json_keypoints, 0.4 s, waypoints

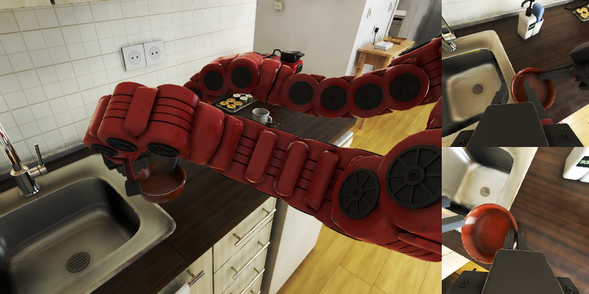R 661 147 1007, 27 23 -94, 33 -93 -13, 6. L 657 254 1064, 51 -29 -81, -34 -93 12, 36. Camera 179 453 1459, 58 -58 -57, -71 -71 1
{"right": {"points": [629.5, 120.0, 1119.6, 657.1, 159.3, 1008.9, 665.6, 135.4, 1005.5]}, "left": {"points": [595.9, 288.7, 1161.3, 647.4, 227.9, 1067.3, 666.2, 280.3, 1060.5]}}

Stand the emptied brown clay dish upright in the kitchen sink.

{"right": {"points": [628.9, 120.0, 1120.2, 657.3, 157.1, 1009.2, 663.9, 138.5, 1006.5]}, "left": {"points": [595.4, 291.2, 1102.5, 648.0, 229.4, 1009.8, 667.8, 281.5, 1003.2]}}
